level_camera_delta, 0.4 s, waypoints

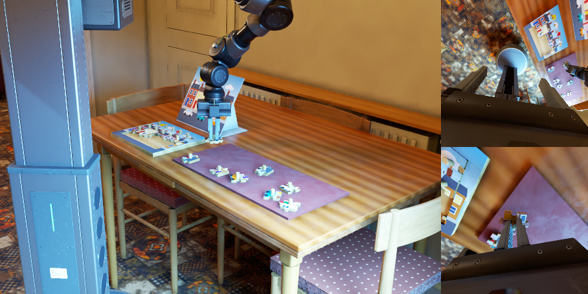R -18 574 1683, 0 100 0, 100 0 2, 10. L -440 163 1730, 0 100 0, 100 0 -5, 110. Base. Camera 1420, 0 34 94, 100 -1 0

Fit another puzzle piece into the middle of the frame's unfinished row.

R386502571500438500490 L500500500 B500500500
